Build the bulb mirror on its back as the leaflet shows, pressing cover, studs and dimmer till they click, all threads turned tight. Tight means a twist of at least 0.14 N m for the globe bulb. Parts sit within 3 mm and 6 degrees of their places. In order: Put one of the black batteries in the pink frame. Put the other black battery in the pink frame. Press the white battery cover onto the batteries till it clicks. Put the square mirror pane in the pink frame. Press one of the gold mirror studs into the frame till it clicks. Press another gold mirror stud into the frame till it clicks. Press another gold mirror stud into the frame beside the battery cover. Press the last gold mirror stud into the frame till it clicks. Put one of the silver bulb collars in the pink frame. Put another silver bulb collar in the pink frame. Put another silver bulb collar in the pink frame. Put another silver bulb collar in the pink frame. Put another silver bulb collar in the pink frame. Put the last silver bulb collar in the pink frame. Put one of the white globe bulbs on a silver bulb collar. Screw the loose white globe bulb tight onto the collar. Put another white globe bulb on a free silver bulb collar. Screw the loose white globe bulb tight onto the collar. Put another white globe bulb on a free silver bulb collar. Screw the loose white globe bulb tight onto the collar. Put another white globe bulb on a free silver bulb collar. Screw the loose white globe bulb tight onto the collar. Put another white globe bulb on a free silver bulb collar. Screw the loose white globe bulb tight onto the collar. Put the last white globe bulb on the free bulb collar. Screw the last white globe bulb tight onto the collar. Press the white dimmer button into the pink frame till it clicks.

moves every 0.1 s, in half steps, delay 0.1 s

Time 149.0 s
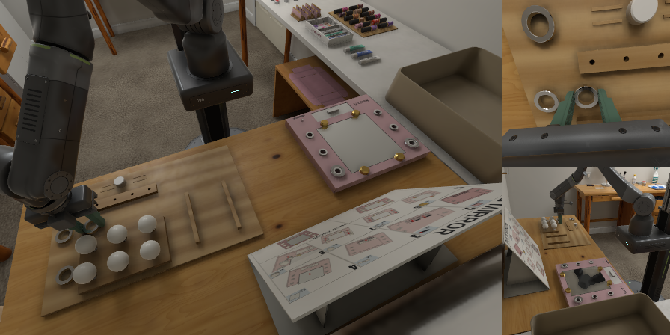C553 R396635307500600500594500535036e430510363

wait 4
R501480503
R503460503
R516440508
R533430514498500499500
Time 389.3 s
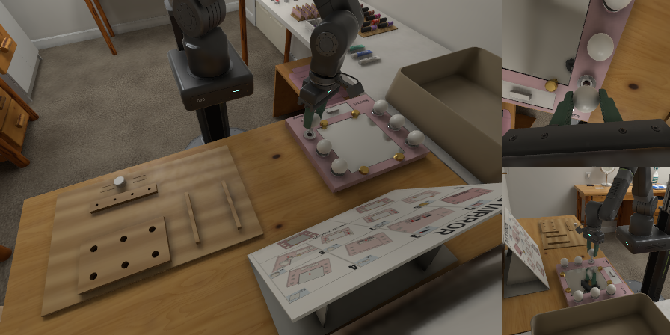C553 R536617376500600500428500430038e505481416

R498524499
R498518499
R497514501
R497514501500502500500
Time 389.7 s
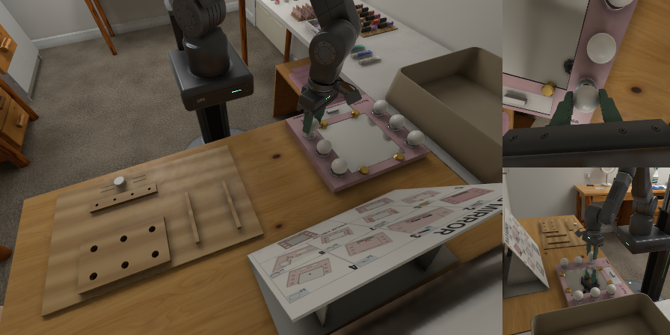C553 R536622375499600500428500430038e508483414

R497508501500538500500
R500502500498582499500
R497502501498604499500
R497500501501608498500
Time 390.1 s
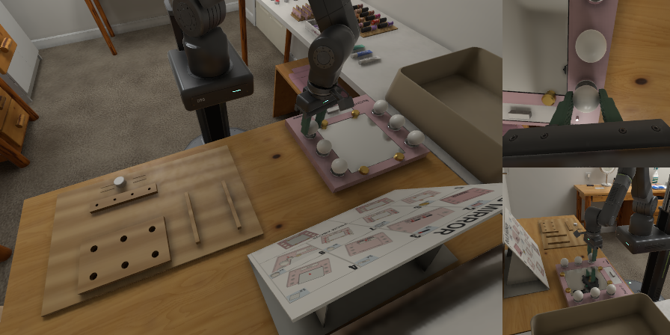C553 R536624375499600500411500455038e510485413

R497500501501610498500
R497500501500610500500
R497500501500610500500
R497500501500610500500
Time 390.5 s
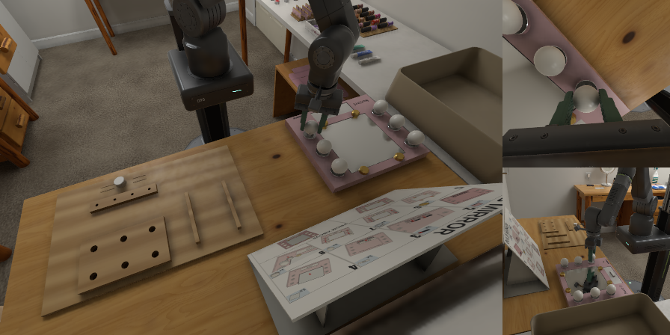C553 R536624375500600500407500536038e510485413

R497500501500610500500
R497500501500608500500
R497500501500608500500
R497500501500610500500
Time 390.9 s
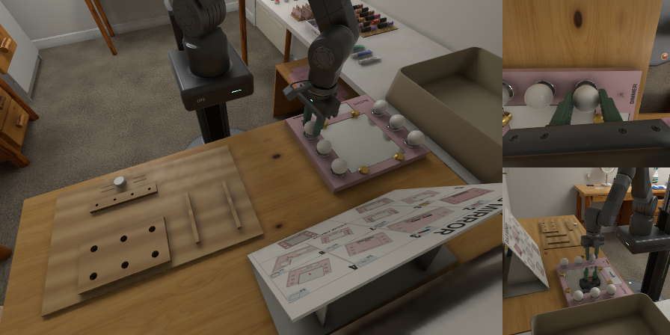C553 R536624375500600500464500593038e510485413

R496500501500610500500
R496500501500610500500
R497500501500610500500
R497500503500608500500
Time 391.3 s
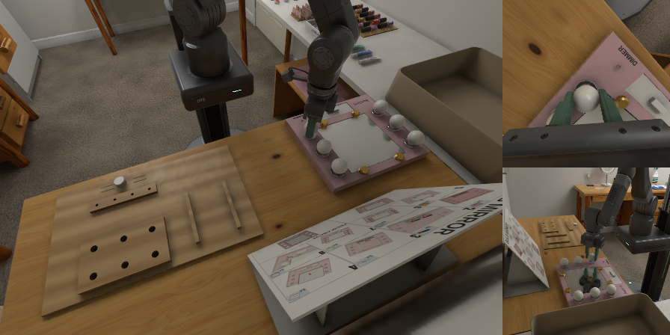C553 R536624375500600500545500589038e510485412

R497500503500608500500
R497500503500610500500
R497500503500610500500
R497500503500610500500
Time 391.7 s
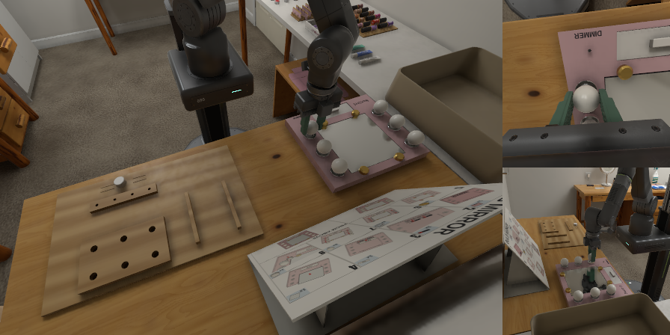C553 R536624375500600500596500526038e510485413

R497500503500610500500
R497500503500610500500
R497500503500610500500
R497500501500610500500
